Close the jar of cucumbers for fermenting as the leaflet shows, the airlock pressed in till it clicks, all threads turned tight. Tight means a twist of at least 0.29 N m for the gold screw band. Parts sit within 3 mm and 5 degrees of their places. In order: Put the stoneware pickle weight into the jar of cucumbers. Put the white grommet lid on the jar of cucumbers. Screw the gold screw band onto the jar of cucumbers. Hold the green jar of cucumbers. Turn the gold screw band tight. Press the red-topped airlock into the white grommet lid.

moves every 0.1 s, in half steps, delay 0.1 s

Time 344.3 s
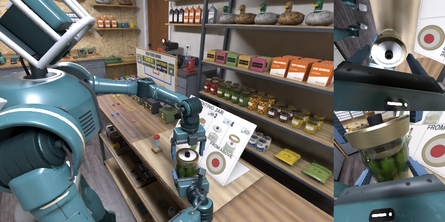C526 R526645400485517597599500515091e474629302 L525626394499600500597501525103e481575456

L500500500500500500460
L500500500500500500460
L498500501500500500460
L501500502501500497460
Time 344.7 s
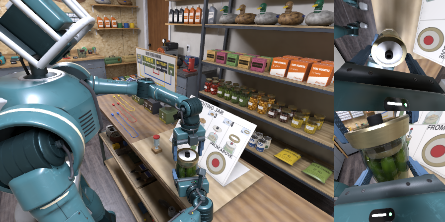C526 R526645400485517597599500515091e474629302 L524626394499600500597501525091e481575456

L501500502502500499490
L501500502502500499490
L501500502501500497490
hold
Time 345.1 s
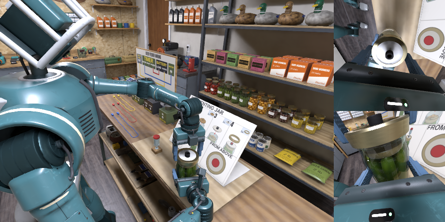C526 R526645400485517597599500515091e474629302 L524626394499600500597501525090e481575456

hold
hold
hold
L501500502500530500500
L501500502500562500500
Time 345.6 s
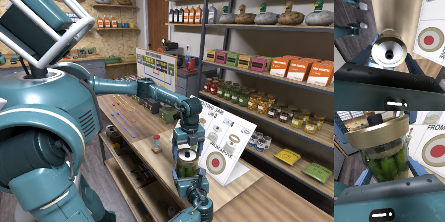C526 R526645400485517597599500515091e474629302 L524626394499600500598501518090e481575456

L501500502500588500500
L501500502500600500500
L501500502500606500500
L501500502501606502500
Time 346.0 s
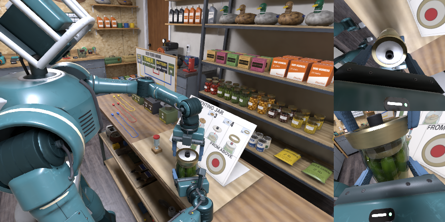C526 R526645400485517597599500515091e474629302 L524626394500600500588500453090e481573456

L503500501501606502500
L503500501501608502500
L501500502501608502500
L501500502503608501500
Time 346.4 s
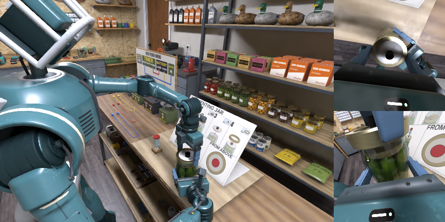C526 R526645400485517598599501515091e474629302 L524626394500600499531499405090e481572457

L503500501503608501500
L503500501503608501500
L503500501503608501500
L503500501503608501500
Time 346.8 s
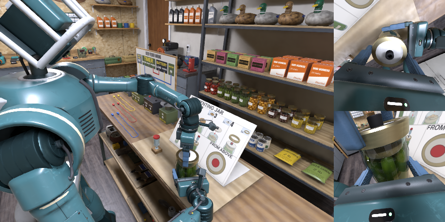C526 R526645400485517598599500515091e473629302 L524627394499600499456499410090e481570457

L503500501503606498500
L503500501502606499500
L504500499502608499500
L504500499502606499500
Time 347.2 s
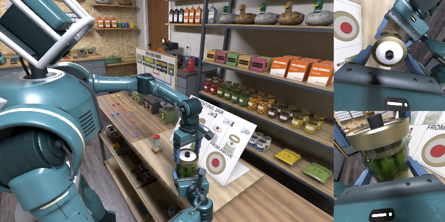C526 R526645400485517598599500515091e473629302 L524627394499600500406499465090e481569456

L503500498502596499500
L502500499500584500500
L502500499499564498500
L502498499499546498500
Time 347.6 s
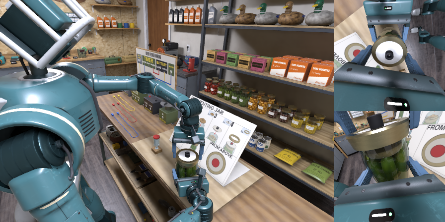C526 R526645400485517598599500515091e473629302 L524627394500600500403500524090e481568456

L502498499500532500500
L502498499500524500500
L502498499500518500500
L502498499500514500500
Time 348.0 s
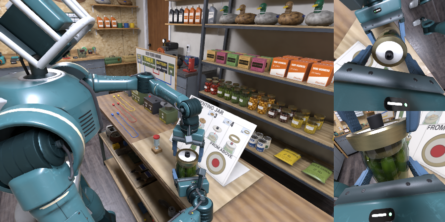C526 R526645400485517598599500515091e473629302 L524627394500600500409500541090e481568457

L502498499500512500500
L502498499500510500500
L502498499500510500500
L502498499500512500500
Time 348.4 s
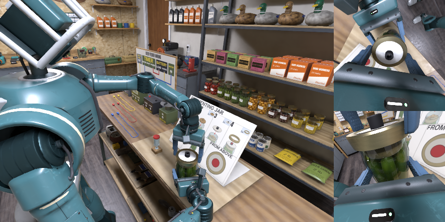C526 R526645400485517598599500515091e473629302 L524627394500600500412500548090e481568457

L502498499500512500500
L502498499500512500500
L502498499500514500500
L502498499500516500500
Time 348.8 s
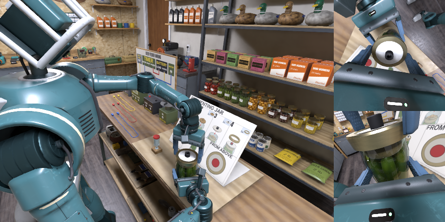C526 R526645400486517598599500514091e473630302 L524627394500600500416500554091e481568457

R500500500500500500500 L500500500500496500500
hold
hold
hold
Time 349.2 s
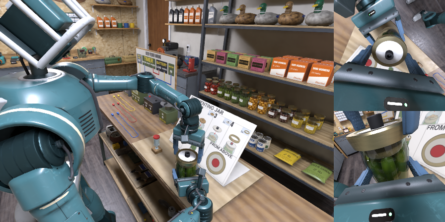C526 R526645400486517598599500514091e473629302 L524627394500600500415500553090e481568457

hold
L499500498500498500516
hold
L500500500500500500500
hold
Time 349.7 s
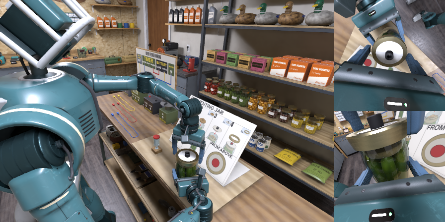C526 R526645400486517598599500514091e473629302 L524627394500600500415500552106e481568456

L500488500497490499500
L499464498496472501500
L496448505496456501500
L488448515494444502500
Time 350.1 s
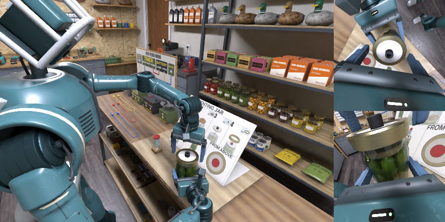C526 R526645400486517598599500514091e473629302 L524622394500600498409500541106e481565458

L476466533491436501460
L463494556490428499460
L451516571490424499460
L447524579490424499464
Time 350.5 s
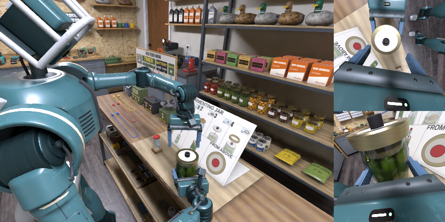C526 R526645400486517598599500514091e473630302 L518617403501600493400501494089e474566473

L448524581492424498500
L449524582492422496500
L447524582492422496500
L448524583491422494500
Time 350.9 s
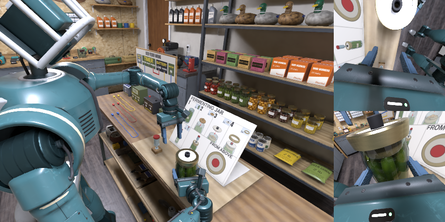C526 R526645400486517598599500514091e473630302 L508622420509599489419501442058e457570491

L448524583493422493500
L449522585496424493500
L449522585497424492500
L447522586499422491500
